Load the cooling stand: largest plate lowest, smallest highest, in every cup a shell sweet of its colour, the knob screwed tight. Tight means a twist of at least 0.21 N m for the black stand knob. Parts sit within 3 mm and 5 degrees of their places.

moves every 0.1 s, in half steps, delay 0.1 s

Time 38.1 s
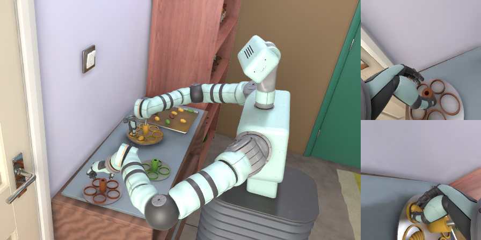C531 R471729599500600500463500593016t513524605i517552606m503554605e542681620 L454720504503593536600500493045t513490604i518432606m504432605e508673419

hold
hold
hold
Rt500504499i500497499m500499499
Rt500499500i500499500m500499500
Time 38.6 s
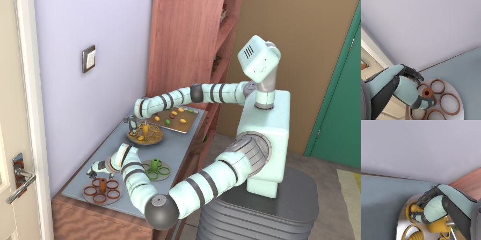C531 R471729599500600500463500593016t513524605i517552606m503554605e542681620 L454720504503593536600500493045t513490604i518432606m504432605e508673419

Ri500501500m500501500
Rt500498500i500502500m500502500
Rt500498500i500503500m500503500
hold
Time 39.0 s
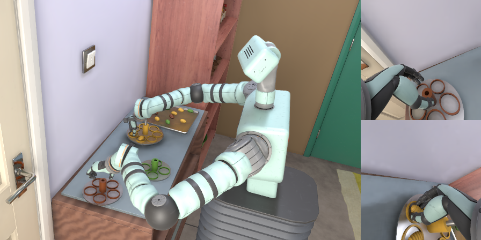C531 R471729599500600500463500593019t512522605i517554606m503555605e542681620 L454720504503593536600500493045t513490604i518432606m504432605e508673419

Rm500501500
hold
R502496500t500498500
R502490500
R502482500t501498500
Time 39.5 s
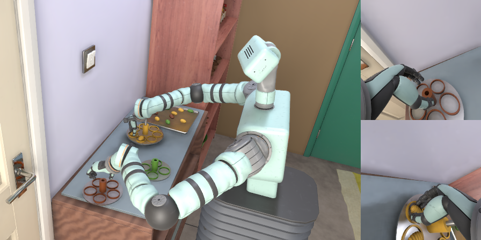C531 R471729599500600500463500593022t512521605i517555606m503556605e542681620 L454720504503593536600500493045t513490604i518432606m504432605e508673419

R502474502t501500500i500502500
R504470501t500502500i500501500
R504472499
R502478500
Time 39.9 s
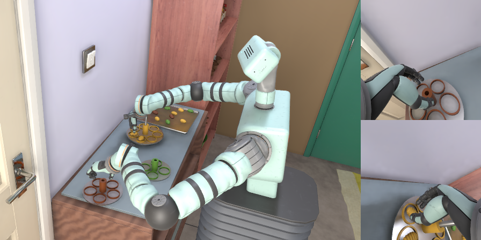C531 R471724599500600500463500593023t513521605i517556606m503556605e541679621 L454720504503593536600500493045t513490604i518432606m504432605e508673419

hold
hold
hold
R504472501t500495500i500505500m500505500
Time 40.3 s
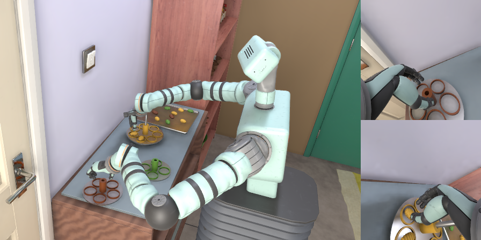C531 R471722599500600500464500593022t513522605i517556606m503556605e541677621 L454720504503593536600500493045t513490604i518432606m504432605e508673419

R504446501t500493500i500507500m500507500
R505422507500498500500
R505408517500494498500
R508414541502486498500e513464528
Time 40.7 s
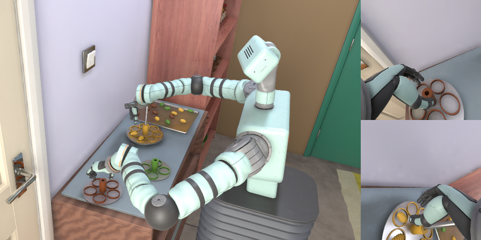C531 R471710600500600500462500593034t512516605i517563606m503563605e541672623 L454720504503593536600500493045t513490604i518432606m504432605e508673419

R514430565502480498500e531482542
R516456578501478496500e541500544
R517478586503476495500
R519492594503472495500
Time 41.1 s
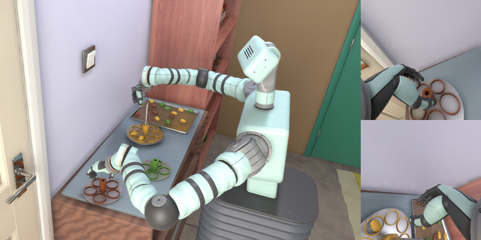C531 R474697617503600502447500585035t512516605i517563606m503563605e550667634 L454720505503593536600500493045t513490604i518432606m504432605e508673419

R519496598503470495500
R520496600504470497500
R522498600504470497500
R522498600506468497500
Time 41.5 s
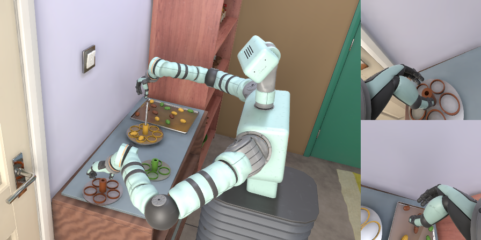C531 R478697639505600505429500571035t512516605i517563606m503563605e563668644 L454720505503593536600500493045t513490604i518432606m504432605e508673419

R520496600506468497500
R520496600506470497500
R519496598506470497500
R519496598506468497500
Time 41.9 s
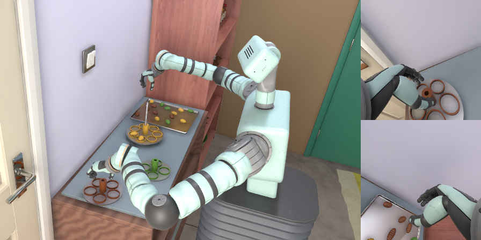C531 R482697659506599509416500555035t512516605i517563606m503563605e571668648 L454720505503593536600500493045t513490604i518432606m504432605e508673419

R520500600506468499500
R519510596506470499500
R520524590506472499500
R515550573506478499500
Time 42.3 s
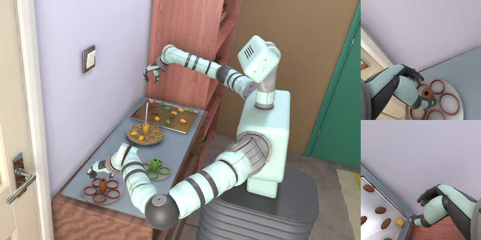C531 R486699681506599514406500534035t512516605i517563606m503563605e576667649 L454720505503593536600500493045t513490604i518432606m504432605e508673419

R510574551504484499500
R506590525504490499500
R503592508
R504576499
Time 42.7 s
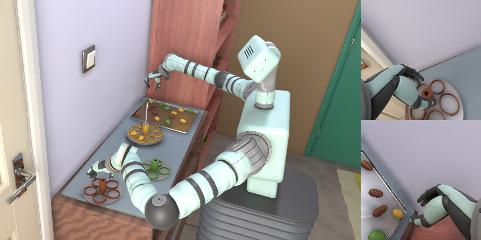C531 R488717691505598517403501524035t512516605i517563606m503563605e574673648 L454720505503593536600500493045t513490604i518432606m504432605e508673419

R503554495
R501532496
R502516498
hold
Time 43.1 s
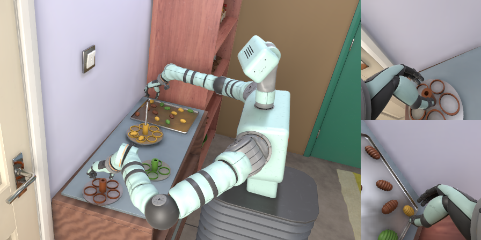C531 R488728691505598517403500524035t512516605i517563606m503563605e574679645 L454720505503593536600500493045t513490604i518432606m504432605e508673419

R502498498
hold
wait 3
R501494496
hold
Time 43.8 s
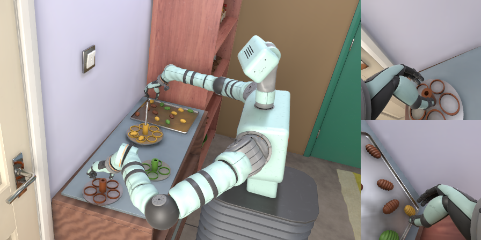C531 R488728691505598517403500524035t512516605i517563606m503563605e573680645 L454720505503593536600500493045t513490604i518432606m504432605e508673419

hold
hold
R504510497t500507500i500493500m501495500
R503522495500502502500
R504522497i500493500m500495500
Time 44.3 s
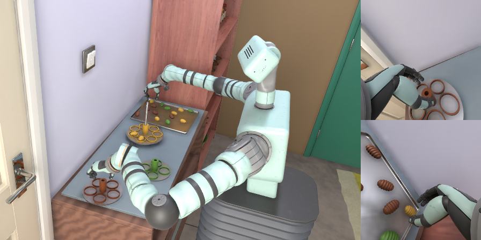C531 R488730691504598517403500524030t512518605i517560606m503561605e573681645 L454720505503593536600500493045t513490604i518432606m504432605e508673419

R504516497t500506500i500493500m500495500
R504508497t500505500i500493500m500495500
Ri501493500m500495500
Rt500500499i500498499m500494500
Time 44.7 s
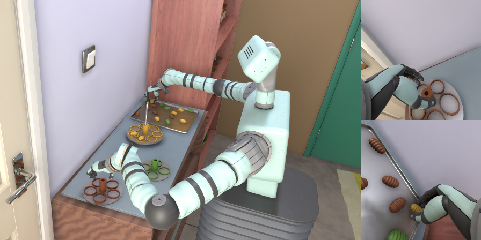C531 R488734691504598517403500525019t512524605i517554606m504556606e573682644 L454720505503593536600500493045t513490604i518432606m504432605e508673419

R502496498t501505498i500495498m500499499
R502492498t501510498i500493498m500499499
R502484498t501510498
R502468498i500494498
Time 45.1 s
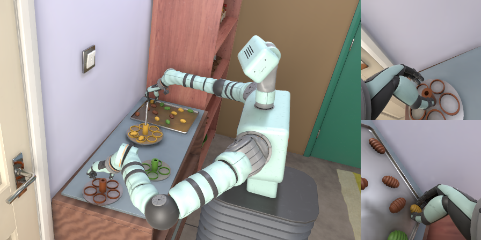C531 R488733691504598517403500525016t513524605i518552606m503554605e574682645 L454720505503593536600500493045t513490604i518432606m504432605e508673419

R502458498m500498499
R502470498
hold
R502494498
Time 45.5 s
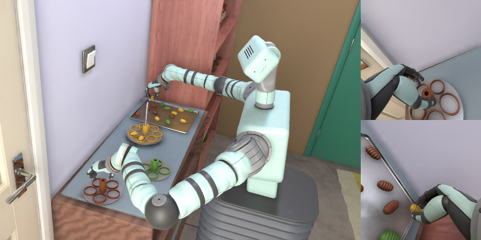C531 R488727691504598517403500525016t513524605i518552606m503554605e574680646 L454720505503593536600500493045t513490604i518432606m504432605e508673419

hold
R503496495
R504490485498504500500
R506484471498508500500
R508482444496512501500
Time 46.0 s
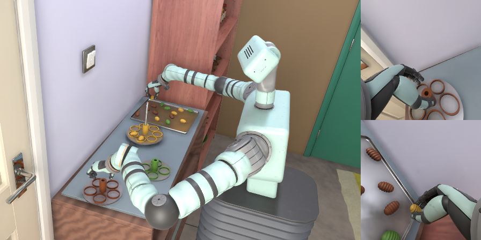C531 R488727689504599517403500526016t513524605i518552606m503554605e575679646 L454720505503593536600500493045t513490604i518432606m504432605e508673419

R510486420494518501500e530494512
R511488403494522501500
R512490395492522501500
R512492395492522501500
